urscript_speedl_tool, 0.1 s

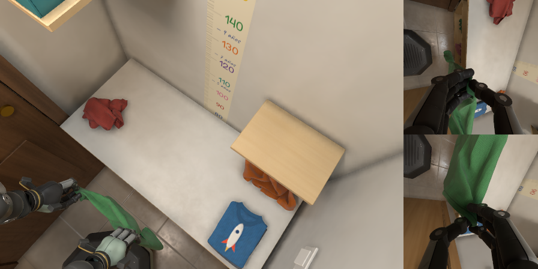R -213 867 -23, 26 91 33, 24 -39 89, 0, tips 0 -4 142, 23 2 144, 0 12 148, -23 1 144. L -414 867 131, 27 91 32, 56 -42 71, 0, tips 0 5 142, 23 -3 144, 0 -13 147, -23 -3 144. Base. Camera 1176, 1 94 35, 100 -1 0

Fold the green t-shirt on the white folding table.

speedl(in_tool([-0.013, -0.039, 0.170, 0.05, 0.02, 0.07]), a=5) # right
rq_move(255) # right
set_thumb([0.000, 0.000, 0.000]) # right
set_index([0.000, 0.000, 0.000]) # right
set_middle([0.000, 0.000, 0.000]) # right
set_ring([0.000, 0.000, 0.000]) # right
speedl(in_tool([0.027, -0.031, 0.165, 0.08, -0.05, -0.02]), a=5) # left
rq_move(255) # left
set_thumb([0.000, 0.000, 0.000]) # left
set_index([0.000, 0.000, 0.000]) # left
set_middle([0.000, 0.000, 0.000]) # left
set_ring([0.000, 0.000, 0.000]) # left
set_base([0.000, 0.000, 0.00])
